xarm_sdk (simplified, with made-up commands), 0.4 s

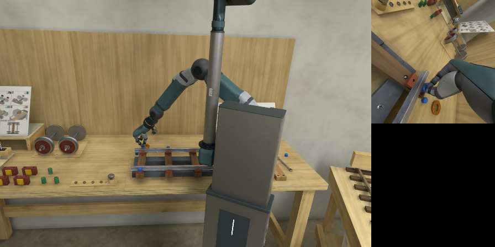R 77 623 93, 29 0 -96, -36 93 -11, 0, tips 14 40 124, 17 51 125, 6 44 68. Base. Camera -1066 -182 781, 84 39 -37, 44 -90 4
arm.set_servo_cartesian([77.1, 623.1, 92.9, -173.5, 15.5, -156.9])
arm.set_gripper_position(0)
arm.move_thumb(14.1, 40.1, 123.8)
arm.move_index(17.1, 51.2, 124.9)
arm.move_middle(6.3, 43.8, 67.9)
base.move(0.0, 0.0, 0.0)

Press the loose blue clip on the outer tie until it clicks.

arm.set_servo_cartesian([77.3, 621.5, 70.9, -173.2, 15.4, -156.8])
arm.set_gripper_position(5)
arm.move_thumb(14.9, 43.0, 123.0)
arm.move_index(17.1, 49.3, 125.0)
arm.move_middle(6.3, 44.3, 67.2)
base.move(0.1, 0.0, 0.0)
